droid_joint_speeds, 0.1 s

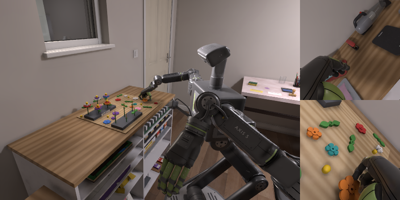R joints 89 110 -97 108 71 -48 28, 343 -577 21, 0 0 -100, 93 -37 0, 24, tips 16 20 106, 16 75 108, 7 43 65, -10 41 57, -21 40 53. L joints 86 93 -47 124 76 -108 62, 334 454 237, 0 0 -100, -77 -64 0, 96, tips 15 12 123, 21 -106 124, 4 -106 125, -13 -107 122, -28 -104 102. Torso joints 363. Base. Camera 449 826 637, -10 -91 -40, -99 10 1

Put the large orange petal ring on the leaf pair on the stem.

[0.04, -0.16, 0.43, 0.50, -0.26, -0.68, 0.76, 0.90, 0.000, 0.000, 0.000, 0.000, 0.000, 0.000, 0.000, 0.000, 0.000, 0.000, 0.000, 0.000, 0.000, 0.000, 0.000, 0.00, 0.00, 0.00, 0.00, 0.00, 0.00, 0.00, 0.00, 0.000, 0.000, 0.000, 0.000, 0.000, 0.000, 0.000, 0.000, 0.000, 0.000, 0.000, 0.000, 0.000, 0.000, 0.000, 0.000, 0.000, 0.000, 0.00]
